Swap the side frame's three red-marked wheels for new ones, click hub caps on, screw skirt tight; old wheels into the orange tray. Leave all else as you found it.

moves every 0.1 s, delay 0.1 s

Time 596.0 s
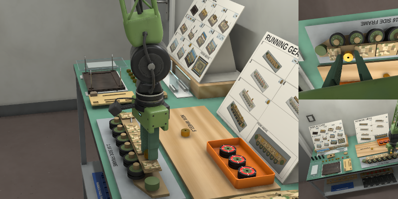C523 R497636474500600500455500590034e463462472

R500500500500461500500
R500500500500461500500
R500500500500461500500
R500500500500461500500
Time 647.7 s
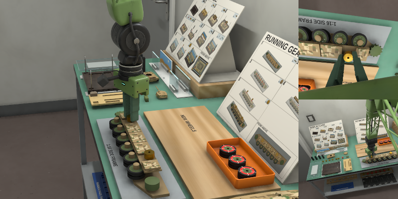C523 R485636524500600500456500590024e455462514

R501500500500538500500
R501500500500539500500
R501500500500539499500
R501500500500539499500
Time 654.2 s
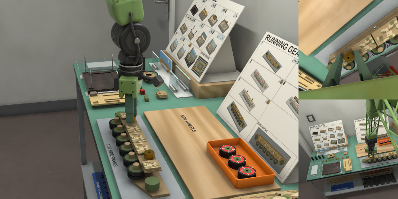C523 R485636525500600500500500400034e455462514

R500500499500493500500
hold
hold
R500500500500508500466
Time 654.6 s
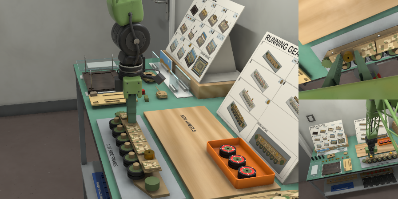C523 R485636524500600500513500401034e455462514

R500500500500518500500
R500500500500528500500
R500500500500536500500
R500500500500539500500
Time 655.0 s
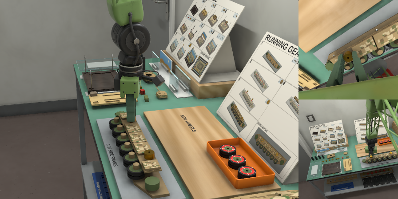C523 R485637524500600500487500401023e455462514

R500500500500539500500
R500500500500539500500
R500500500500539500500
R500500500500539500500
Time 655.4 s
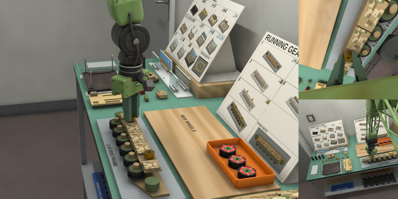C523 R485637524500600500428500431022e455462514

R500500500500539500500
R500500500500539500500
R500500500500539500500
R500500500500539500500
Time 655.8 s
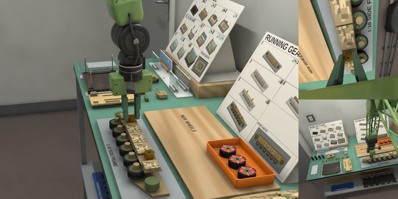C523 R485637524500600500401500484022e455462514

R500500500500539500500
R500500500500539500500
R500500500500539500500
R500500500500539500500
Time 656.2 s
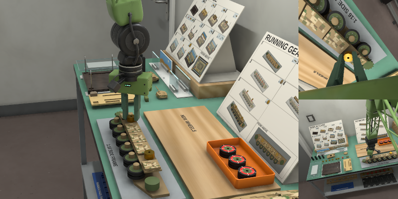C523 R485637524500600500407500536022e455462514

R500500500500539500500
R500500500500539500500
R500500500500539500500
R500500500500539500500
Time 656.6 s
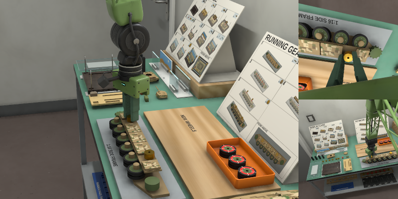C523 R485637524500600500450500587022e455462514

R501500500500539500500
R501500500500539500500
R501500500500539500500
R501500500500539500500
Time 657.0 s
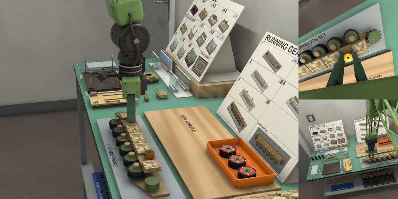C523 R485637524500600500508500600022e455462514

R501500500500539500500
R501500500500539500500
R500500500500539500500
R500500500500539500500
